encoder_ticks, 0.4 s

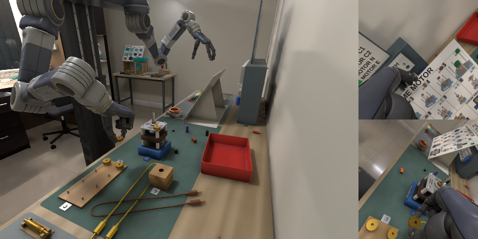R joints 53 29 -52 87 62 -106 -86, 402 -199 925, -1 1 -100, -14 99 1, 8, tips 15 31 124, 15 63 125, 6 45 62, -10 43 55, -22 42 51. L joints 103 55 -51 115 72 -98 -8, 331 447 1134, 0 0 -100, -100 0 0, 96, tips 15 12 123, 21 -106 124, 4 -106 125, -13 -107 122, -28 -104 102. Torso joints 684. Base. Camera 855 -502 1202, -53 75 -39, 81 59 2
2655,2378,1453,3043,2759,844,1074,8,15,31,124,15,63,125,6,45,62,-10,43,55,-22,42,51,3224,2677,1464,3356,2866,928,1957,96,15,12,123,21,-106,124,4,-106,125,-13,-107,122,-28,-104,102,684,0,0,2048

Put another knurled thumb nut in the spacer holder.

2729,2349,1467,2937,2706,912,973,0,17,50,117,18,45,119,6,45,62,-10,44,55,-22,42,51,3224,2677,1463,3356,2865,929,1956,96,15,12,123,21,-106,124,4,-106,125,-13,-107,122,-28,-104,102,685,0,0,2048
